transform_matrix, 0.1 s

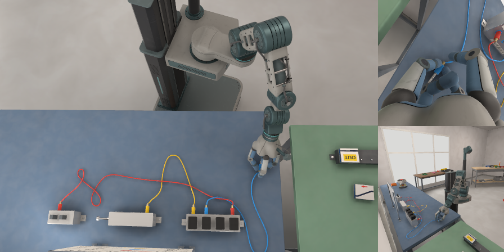R 444 -433 19, 10 -58 -81, -99 -15 -1, 7, tips 0 -11 159, 37 0 157, 0 15 158, 24 0 99. Base. Camera 306 -721 1292, -15 27 -95, 94 35 -5
matrix: 0.118 -0.988 0.096 0.444 -0.797 -0.152 -0.584 -0.433 0.592 -0.008 -0.806 0.019; gripper: 0.007; thumb: 0.000 -0.011 0.159; index: 0.037 0.000 0.157; middle: 0.000 0.015 0.158; ring: 0.024 0.000 0.099
base: 0.000 0.000 0.000

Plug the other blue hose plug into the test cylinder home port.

matrix: 0.120 -0.989 0.090 0.443 -0.801 -0.150 -0.580 -0.433 0.587 -0.003 -0.810 0.016; gripper: 0.000; thumb: 0.000 -0.015 0.158; index: 0.037 0.000 0.158; middle: 0.000 0.006 0.153
base: 0.000 0.000 -0.001
